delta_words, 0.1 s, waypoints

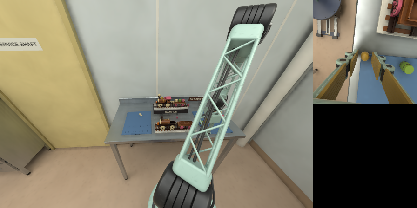R 457 755 651, 0 100 0, -5 0 100, 41. Base. Camera 1691, 0 57 82, 100 0 0

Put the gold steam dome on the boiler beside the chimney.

R right 0 tipaway 0 B500500500
